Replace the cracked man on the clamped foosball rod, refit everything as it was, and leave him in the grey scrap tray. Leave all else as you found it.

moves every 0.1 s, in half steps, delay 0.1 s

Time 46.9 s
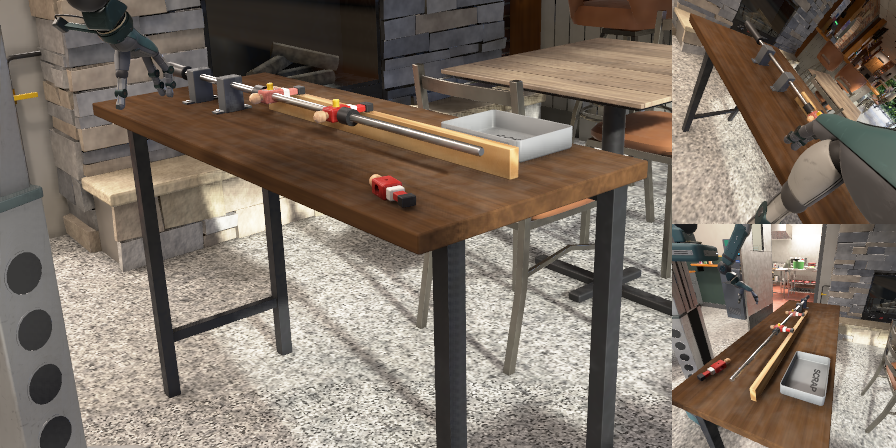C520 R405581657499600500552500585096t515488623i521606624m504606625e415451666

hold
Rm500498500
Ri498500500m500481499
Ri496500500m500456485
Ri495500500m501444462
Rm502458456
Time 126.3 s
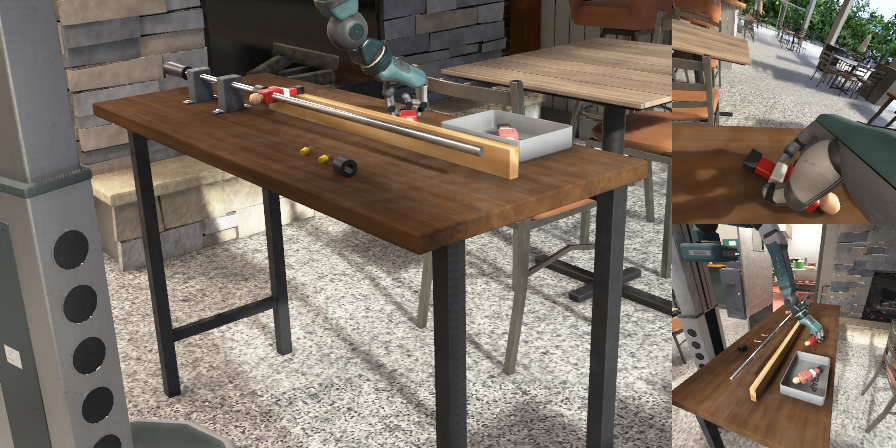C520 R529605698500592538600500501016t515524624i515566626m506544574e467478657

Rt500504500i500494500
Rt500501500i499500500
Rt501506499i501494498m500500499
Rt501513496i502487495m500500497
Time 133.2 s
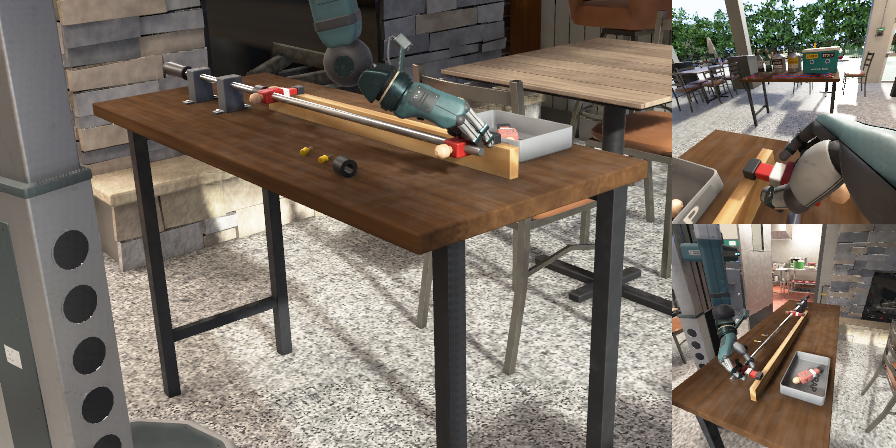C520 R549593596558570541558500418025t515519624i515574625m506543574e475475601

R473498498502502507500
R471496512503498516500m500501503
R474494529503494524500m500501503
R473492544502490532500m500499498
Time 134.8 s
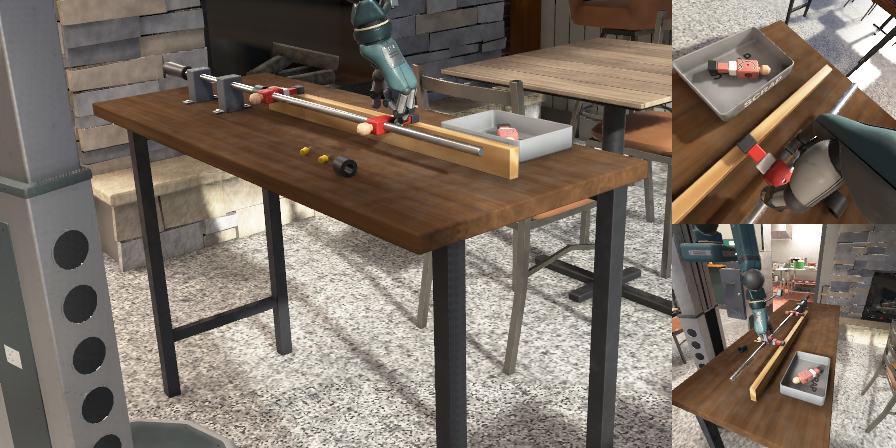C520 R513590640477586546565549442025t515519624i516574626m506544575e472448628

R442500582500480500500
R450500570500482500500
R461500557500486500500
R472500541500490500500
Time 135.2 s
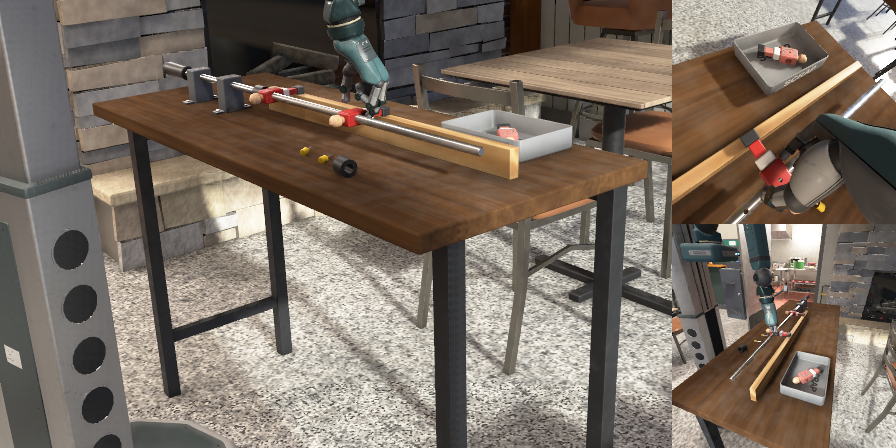C520 R502590655471586543573549452025t515519624i516574626m506544575e469446638

R477500531500492500500
R481500525500492500500
R484500522500494500500
R491500516
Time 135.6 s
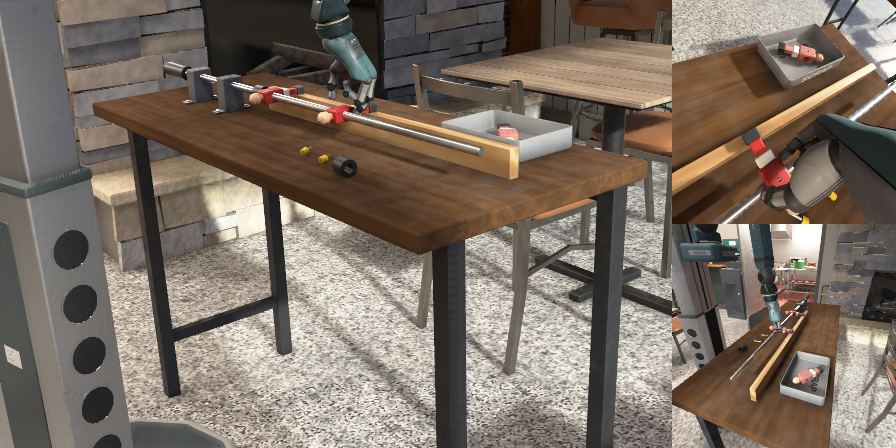C520 R497590661468586541576549456025t515519624i516574626m506544575e468446642

hold
hold
hold
R504482489499494497500t500495500i499505500
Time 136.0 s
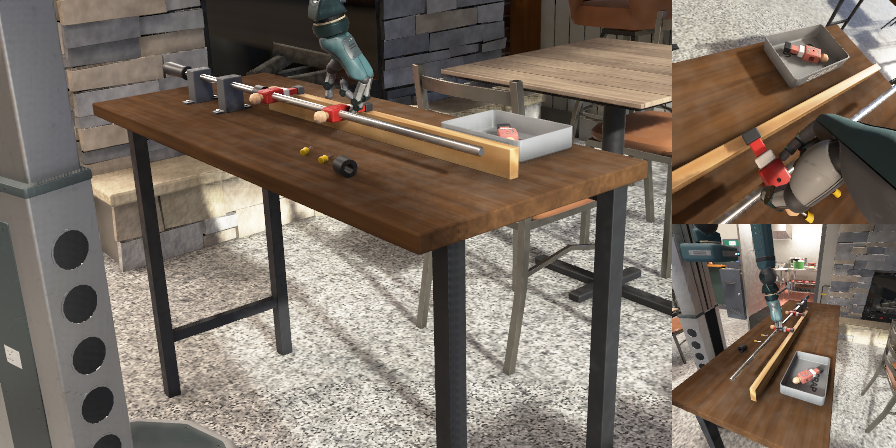C520 R496590662468585541576549457025t515519624i516574626m506544575e468446643

R506464477498484493500
R503454465494472485500
R497458457492460480500
R496472448489454475500
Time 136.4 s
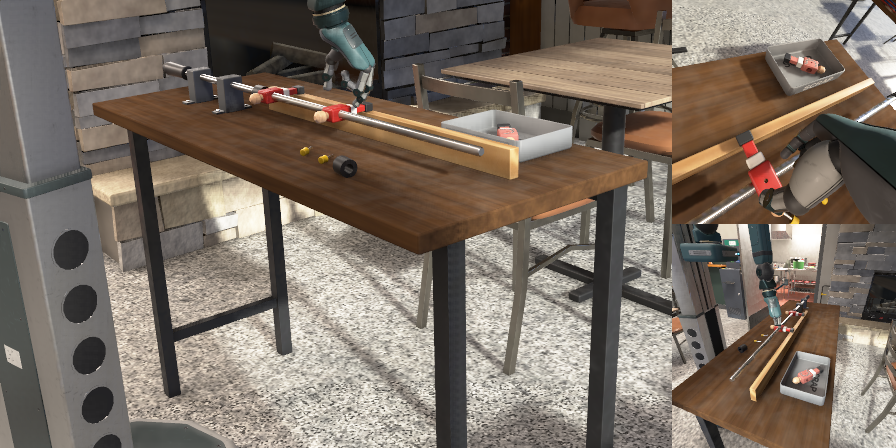C520 R497583656469589534585542467031t515515624i515579626m506544575e466438638

R495484444485454474500
R494494439481454473500
R493498437479454474500
R491500436475456475500
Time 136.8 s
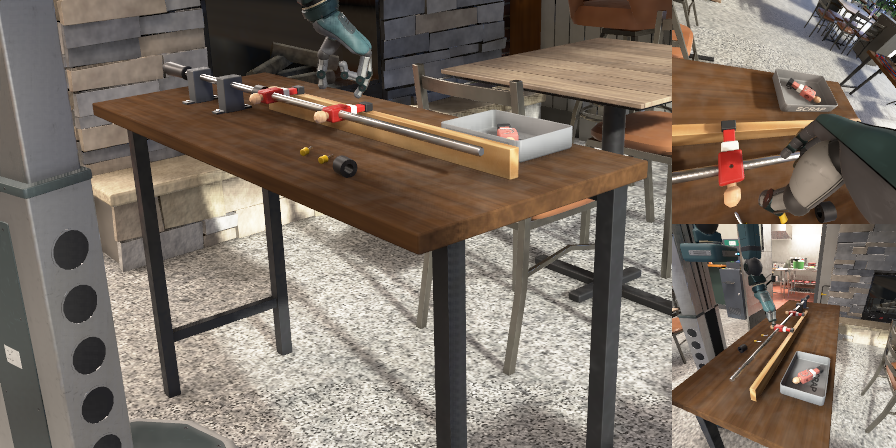C520 R496580644478597514597523494032t515515624i515579626m506544575e466436631

R493500437473458474500
R493500437470460476500
R493502437468460475500
R493512439466462476500
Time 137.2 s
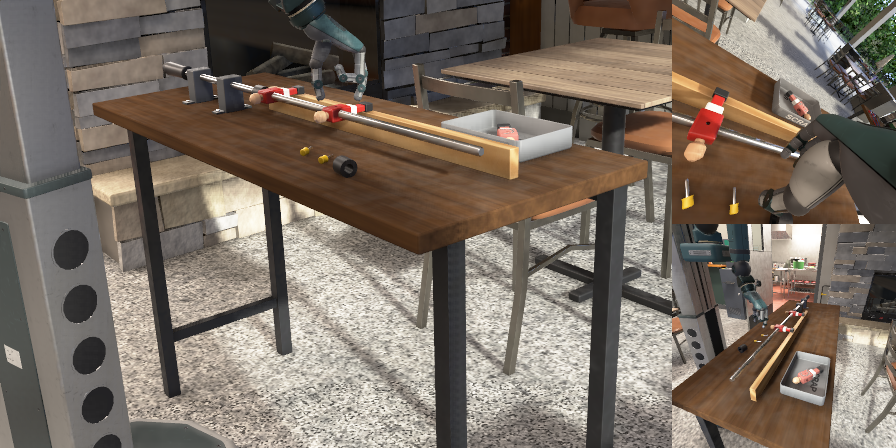C520 R496580630495599491598507521032t515515624i515579626m506544575e468438624

R491526438465464478500
R492550447468470481500
R495568458473478485500
R497568472480484489500
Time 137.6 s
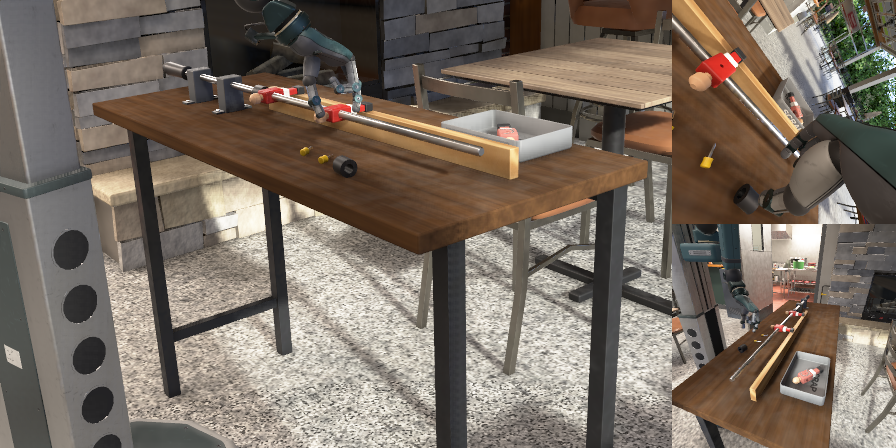C520 R495587618515594469590500543032t515515624i515579626m506544575e473451619

R498552480487490494500
R497528489
hold
R500500500
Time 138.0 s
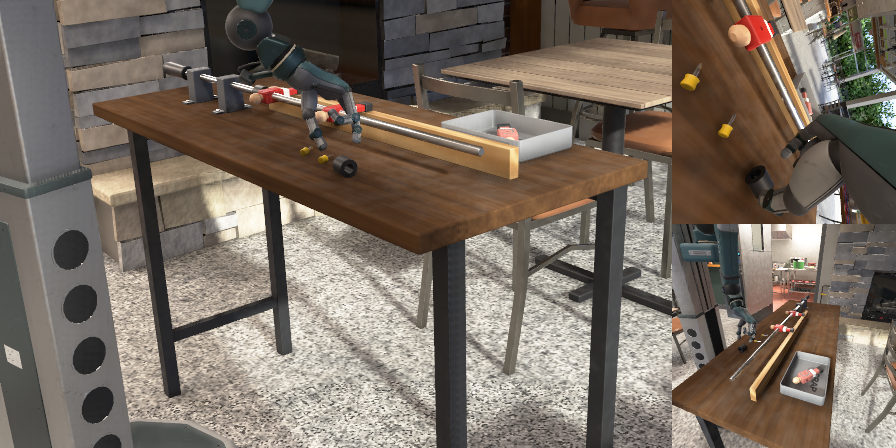C520 R494596614520590463588500548032t515515624i515579626m506544575e475460617

hold
R500502500500500500500
R504514495500502500500
R506526489502504501500
R506530487502504501500
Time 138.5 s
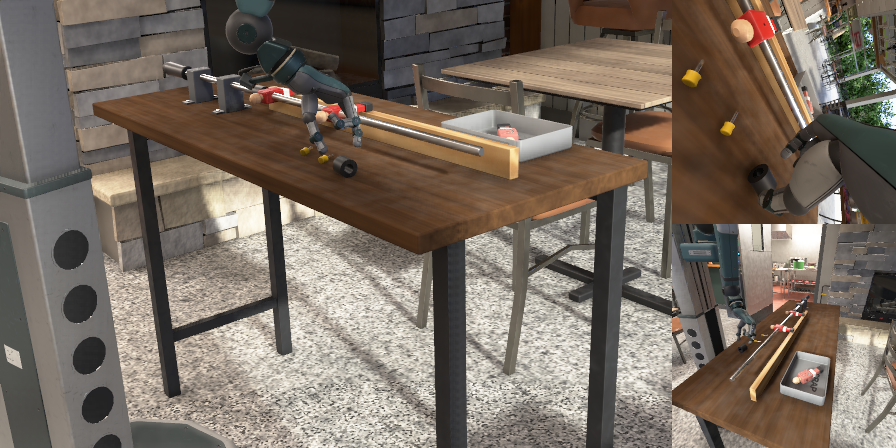C520 R495599613520591463588500547032t515515624i515579626m506544575e476462616

R506528489500504500500
R506526489
R505522491500502500500
R502514494500502500500
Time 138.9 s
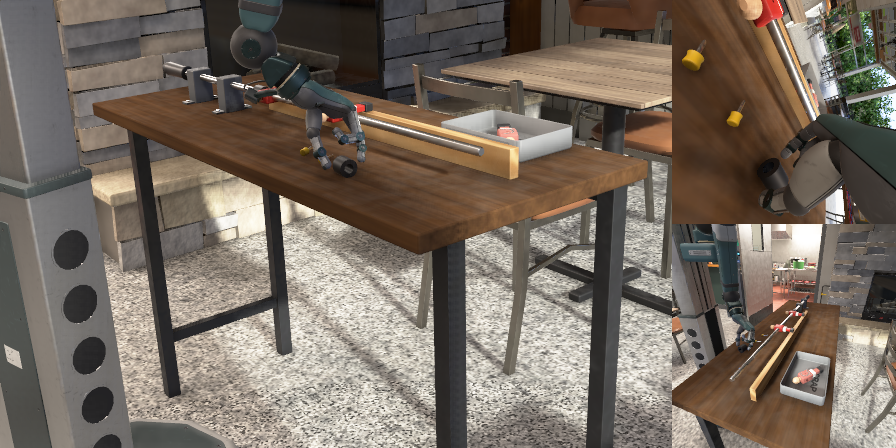C520 R496604611519591462589500545032t515515624i515579626m506544575e476467614

hold
hold
Rt500506500i500495500
hold
Rt500506500i500494500
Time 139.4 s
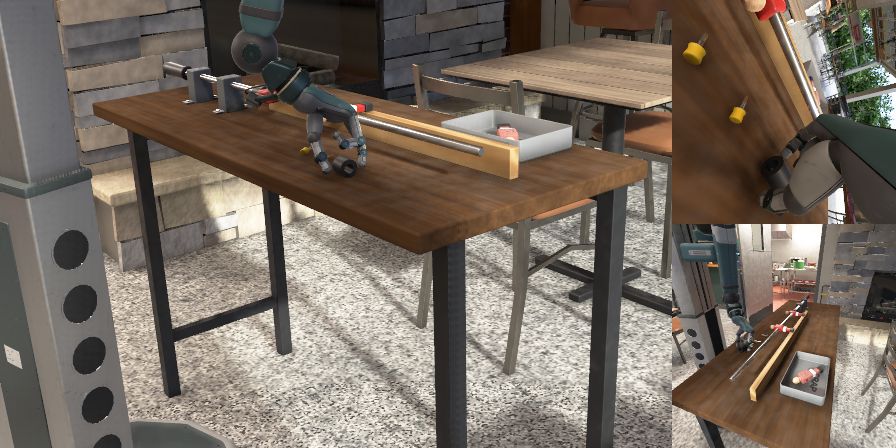C520 R496605611519591462589500545028t515517624i515577626m506544575e476468614

Rt500504500i500494500
R500500500t500504500i500494500
Rt500504500i500494500
Rt500504500i500494500
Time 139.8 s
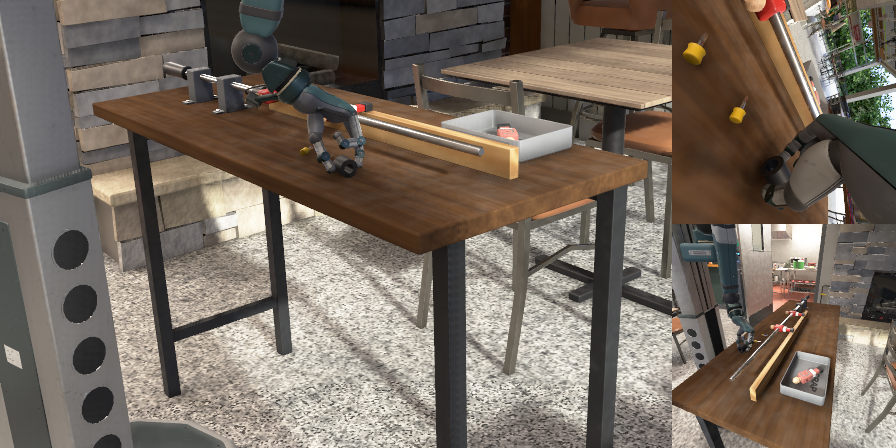C520 R496605611519591462589500545019t515523624i515571626m506544575e476468614

Rt500504500i500494500
Rt500499500i500498500
Rt501505499i501493498m500500499
Rt501512497i502488496m500500497
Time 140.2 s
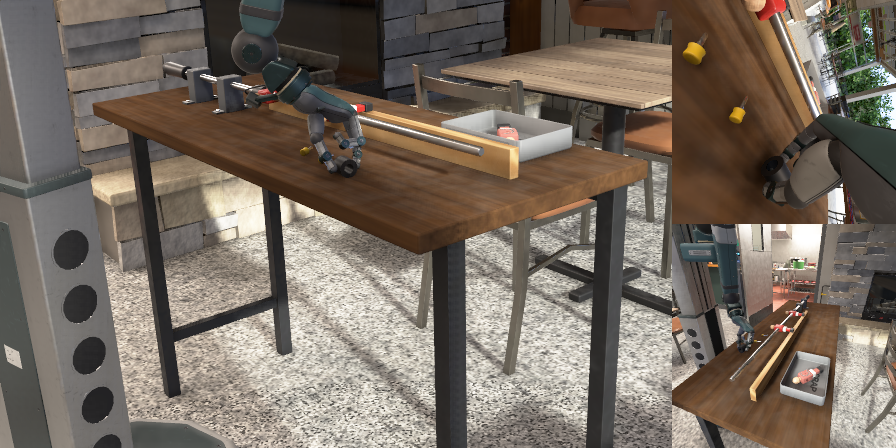C520 R496605611519591462589500545017t515524625i515567626m506544575e476468614

Rt501517496i502484495
Ri502486496m500500497
Rt501517496i502486496m500500497
Rm500500497
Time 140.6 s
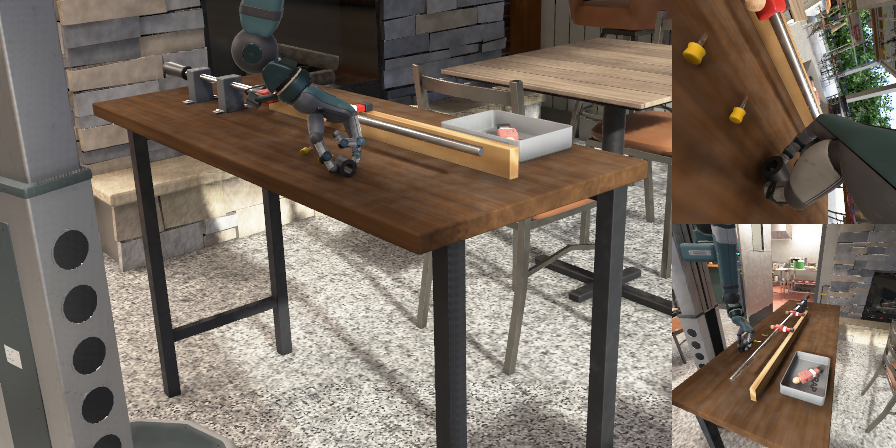C520 R496605611519591462589500545015t515525624i516565625m506544571e476468614

Rm500500497
hold
R500496500t502516496m500500497
R503474499
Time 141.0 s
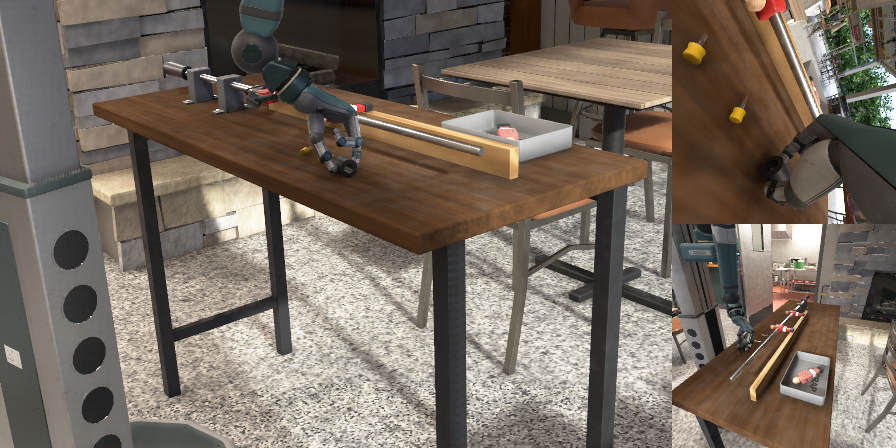C520 R496605611519591462589500545014t515525624i516566625m506544568e476468614

R506454494i501485496m500500497
R528454471496502505500
R552468450492502510500m500500497
R570482432492504512500
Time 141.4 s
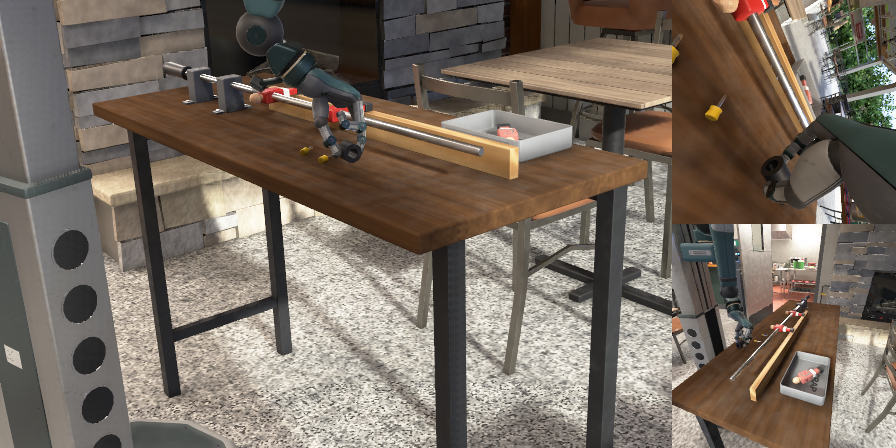C520 R502596606516590460590504544014t515525624i515566625m506544564e475458611

R577492426491502514500
R578496422491500514500
R578496422491500514500
R577496424493498515500
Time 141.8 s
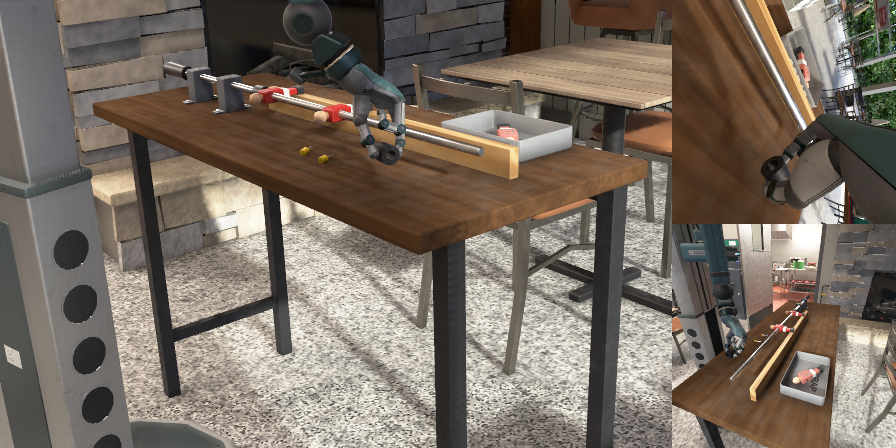C520 R517595590506589454589516542014t515525624i515566625m506544563e473456602

R577496424493498515500
R577496424493496515500
R577496424493494515500
R577498426495494515500
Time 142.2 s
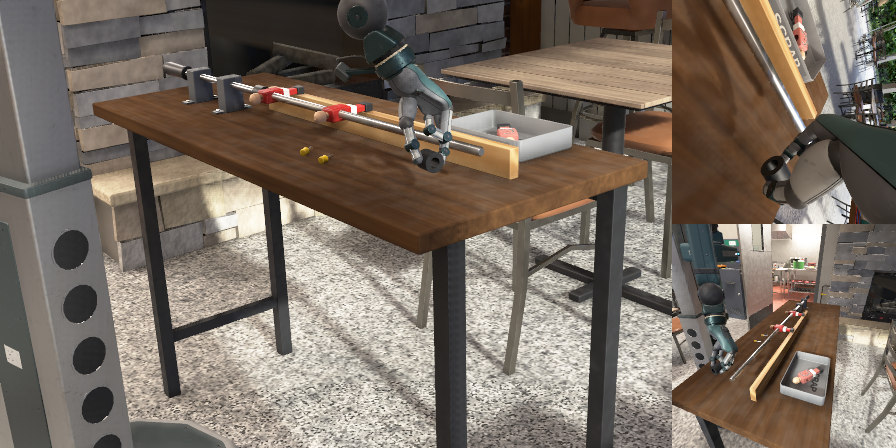C520 R533595574498587450586528544014t515525624i515566625m506544563e473461596

R579498437496492513500
R585496473497490510500
R584496515498486506500
R567498541497486501500
